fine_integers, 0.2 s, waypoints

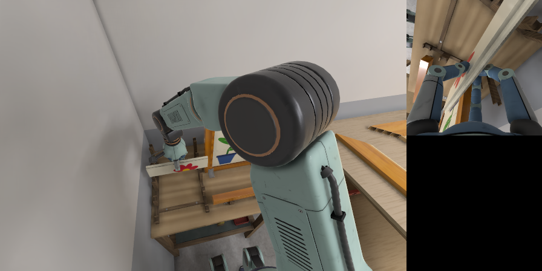R 436 229 188, 1 0 -100, 100 1 1, 9, tips 0 -17 145, 5 9 142, -5 9 142. Base. Head -12 46. Camera 55 194 739, 68 -14 -72, -20 -98 0
43588,22891,18783,22038,22325,140,856,0,-1686,14530,489,865,14212,-508,867,14156,0,0,0,-2012,8006

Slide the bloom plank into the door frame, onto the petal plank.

42605,20201,22930,22022,22321,-87,3391,0,1897,11935,-2611,-1443,10810,2392,-1433,11057,19,-14,-8,-2036,8006
